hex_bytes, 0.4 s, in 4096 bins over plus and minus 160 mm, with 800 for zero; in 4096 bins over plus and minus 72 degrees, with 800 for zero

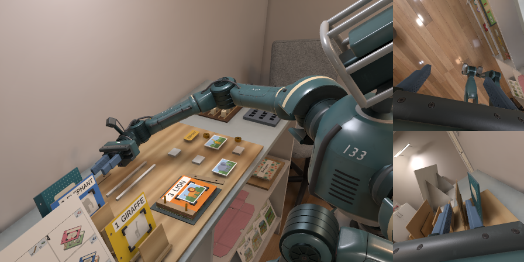R -255 700 999, -43 9 -90, -83 34 44, 30. L 141 562 377, 0 100 0, -28 0 96, 110. Base. Camera 827, 1 49 87, 100 -2 0

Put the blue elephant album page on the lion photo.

8087DF962800800800BAD800800800800800800000800800800
